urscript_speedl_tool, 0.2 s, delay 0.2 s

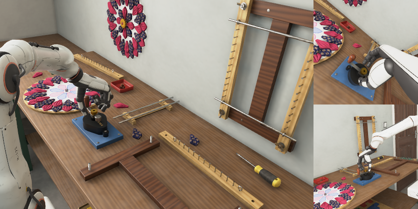R -231 623 1005, 0 100 0, 74 0 67, 55, tips 21 28 176, 34 104 177, 9 104 178, -14 57 93, -30 56 83. Base. Camera 1524, 3 50 86, 100 -5 0

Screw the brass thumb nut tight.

speedl(in_tool([0.002, 0.000, -0.145, 0.00, 0.00, 0.00]), a=5)
rq_move(151)
set_thumb([0.000, 0.000, 0.000])
set_index([0.000, 0.000, 0.000])
set_middle([0.000, 0.000, 0.000])
set_ring([0.000, 0.000, 0.000])
set_little([0.000, 0.000, 0.000])
set_base([0.000, 0.000, 0.00])
